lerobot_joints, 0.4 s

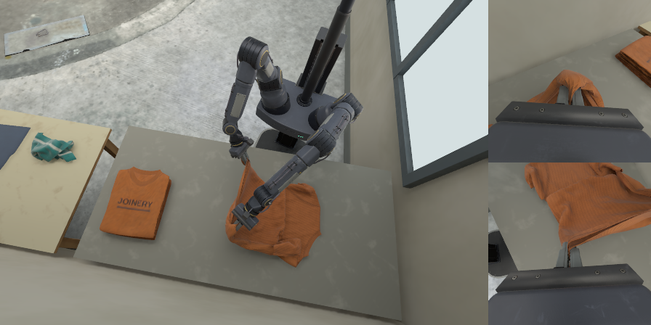R joints -19 33 -33 114 58 38 38, 465 -142 984, 25 52 -82, 97 -15 19, 3. L joints -20 77 -5 45 -36 11 22, 799 -67 990, 76 -30 -58, -36 -93 0, 4. Torso joints 590. Base. Camera 900 -11 2069, -36 -12 -92, -41 91 4
{"right_j1.pos": -19.2, "right_j2.pos": 33.3, "right_j3.pos": -33.3, "right_j4.pos": 114.3, "right_j5.pos": 57.7, "right_j6.pos": 38.1, "right_j7.pos": 38.2, "right_grip.pos": 2, "left_j1.pos": -19.5, "left_j2.pos": 77.2, "left_j3.pos": -4.5, "left_j4.pos": 44.7, "left_j5.pos": -36.0, "left_j6.pos": 11.2, "left_j7.pos": 22.2, "left_grip.pos": 3, "t1.pos": 589.9, "forward.pos": 0.0, "left.pos": 0.0, "turn_left.pos": 0.0}

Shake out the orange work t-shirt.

{"right_j1.pos": -19.4, "right_j2.pos": 33.2, "right_j3.pos": -33.3, "right_j4.pos": 114.4, "right_j5.pos": 57.6, "right_j6.pos": 38.1, "right_j7.pos": 38.3, "right_grip.pos": 0, "left_j1.pos": -19.4, "left_j2.pos": 77.1, "left_j3.pos": -4.5, "left_j4.pos": 44.8, "left_j5.pos": -36.0, "left_j6.pos": 11.1, "left_j7.pos": 22.1, "left_grip.pos": 0, "t1.pos": 589.9, "forward.pos": 26.8, "left.pos": -104.0, "turn_left.pos": 0.1}
